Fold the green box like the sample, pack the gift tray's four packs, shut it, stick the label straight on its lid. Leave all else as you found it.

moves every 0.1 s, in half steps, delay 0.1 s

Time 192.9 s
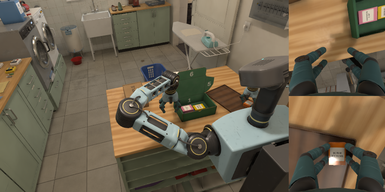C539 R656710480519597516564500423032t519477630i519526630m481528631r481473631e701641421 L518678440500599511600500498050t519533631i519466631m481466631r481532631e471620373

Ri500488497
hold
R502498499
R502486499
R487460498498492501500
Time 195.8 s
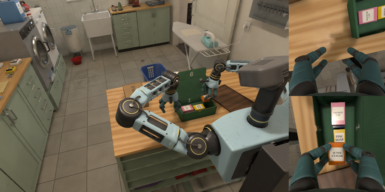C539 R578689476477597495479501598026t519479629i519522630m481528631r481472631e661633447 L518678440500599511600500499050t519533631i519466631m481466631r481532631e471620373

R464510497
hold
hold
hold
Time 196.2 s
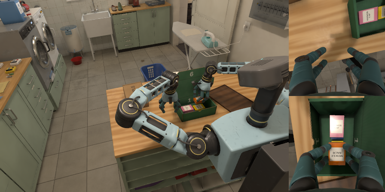C539 R569692476476597494477500597026t519479629i519522630m481528631r481472631e653634448 L518678440500599511600500498050t519533631i519466631m481466631r481532631e471620373

hold
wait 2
R504498500
hold
hold
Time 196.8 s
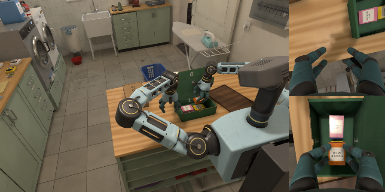C539 R569692476476597495477500597026t519479629i519522630m481528631r481472631e653634448 L518678440501599511600500499050t519533631i519466631m481466631r481532631e471620373

R503500498
hold
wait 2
R503520498
R503542498
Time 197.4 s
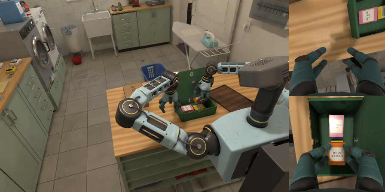C539 R569692476476597495477500597026t519479629i519522630m481528631r481472631e653634448 L518678440500599511600500499050t519533631i519466631m481466631r481532631e471620373

R503562498
R502566499
R502556499
R502540499500500500500
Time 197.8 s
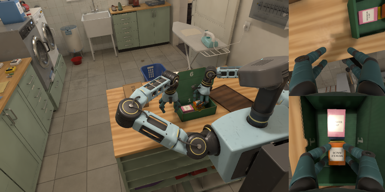C539 R570702476476597494477500597026t519479629i519522630m481528631r481472631e653638449 L518678440500599511600500499050t519533631i519466631m481466631r481532631e471620373

hold
R501510497
hold
hold
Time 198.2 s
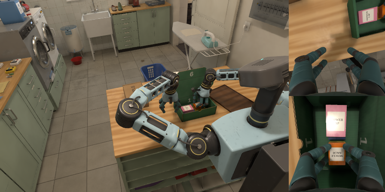C539 R570705476476597494477500597026t519480629i519522630m481528631r481473631e653640449 L518678440500599511600500499050t519533631i519466631m481466631r481532631e471620373

hold
R502500499500500500500
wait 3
R502498499500500500500
hold
hold
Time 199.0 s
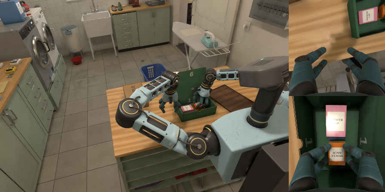C539 R570705476475597494477500597026t519479629i519522630m481528631r481472631e653640449 L518678440500599511600500499050t519533631i519466631m481466631r481532631e471620373

hold
Ri500494499m500490498r500511498 L503478514492482486500t500493500i500507500m500507500r500493500
R501496497t500501500i500498500m500497500r500503500 L508458530483464473500t500497500i500505499m500505499r500496499
R501484497502500499500t500499500i500501500m500501500r500499500 L511444544475450464500t500489498i500518496m500518496r500482496
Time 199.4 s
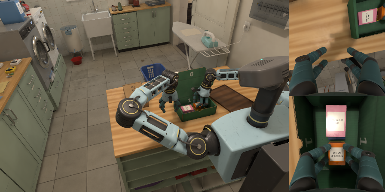C539 R570705476475597494477500597026t519479629i519522630m481528631r481472631e653640449 L518675442506600507600494507043t519529631i519470631m481470631r481529631e472620375

R503464496t500496500i500504500m500503500r500497500 L511438549472444458500t500495500i500505500m500505500r500495500
R509428491t500493500i500507500m500505499r500495499 L512436550472442458500i500504501m500504501r500497501
R517398481t500486501i500514500m500512499r500488499 L511436549474442457500t500499501i500502501m500501501r500499501
R546380472505502504500t500487502i500512501m500508500r500492500 L512436546474442457500t500489497i500517495m500517495r500483495
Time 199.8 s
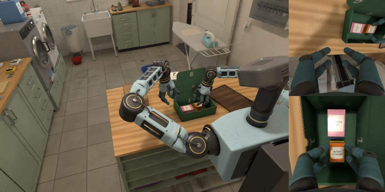C539 R570698476476597495477500597035t519474629i519526630m481532631r481468631e654638449 L520667449525597497591478535031t519524631i519477631m481477631r481523631e474619379

R573382466507502508500i500509501m500504500r500496500 L512436546473440456500t500498500i500501500m500501500r500499500
R576406469507502508500i500505501 L513436548471440457500i500497501r500503501e519500530
R562434475504502507500t500498500 L514440545473444460500e517500527
R538464486 L510458534482460471500e512500518
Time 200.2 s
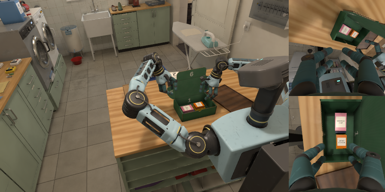C539 R580681471472596499478495597057t519463631i519537631m481538631r481462631e665631445 L522656456549587495567466566024t519521630i519481630m481481630r481519630e477619385

L504476519490478483500
hold
R503496496
hold
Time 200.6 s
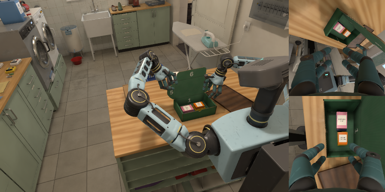C539 R583678470471596499479495598059t519462631i519537631m481538631r481462631e670630443 L523652460558581497554465577027t519522631i519478631m481479631r481521631e478619387

L503500496
hold
R505494502t500506500i500494500m500494500r500506500 L502496499499496498500
R535474522504502503500t500512500i500488500m500488500r500512500e521490488 L504480511490480487500
R568448544507502508500t500512500i500488500m500488500r500512500 L507464528483464473500
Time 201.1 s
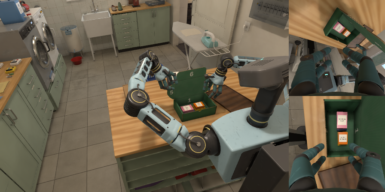C539 R583677471471596499479495598054t519465631i519535631m481536631r481464631e671630443 L523652460559581497552465578027t519522631i519478631m481479631r481522631e478619387

R596428561510504510500t500503500i500495500m500495500r500505500 L510464547475450464500
R607422569509504511500t500511497i500482495m500482496r500518496 L514472561473444460500
R594430578509504511500t500503499i500495499m500496499r500504499 L515486572472442458500
R568444586508504510500t500512497i500484495m500484496r500516496 L512496578473442456500
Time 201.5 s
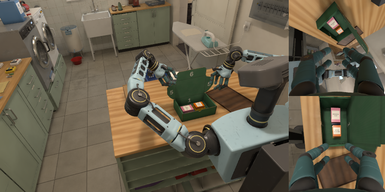C539 R597666480465594504481489598028t519477630i519521630m481522630r481478630e681629438 L525646468573568505523469592027t519522631i519478631m481479631r481522631e479622390

R529466601509504509500t500498502i500505502m500504502r500496502 L509504577474444457500
R496486608508502507500r500495502 L508508571476448461500
R481498593507502505500 L506508556481458470500
R480502566 L505506541486468478500
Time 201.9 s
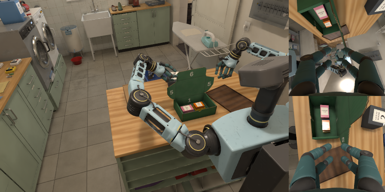C539 R603661495461592507483485597025t519478631i519519630m481520630r481480630e678630439 L527646480582554518492480598027t519522631i519478631m481479631r481522631e480625393

R488502536504502503500t500499500
L504498507
hold
hold
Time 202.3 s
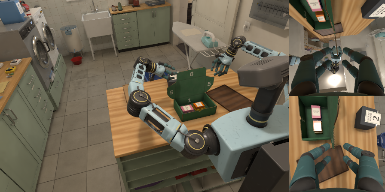C539 R600661503460591509484483597031t519476631i519523631m481524631r481476631e672630442 L528647485584547526477488597027t519522631i519478631m481479631r481522631e480627394

hold
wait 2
L501500497
R498498497
hold
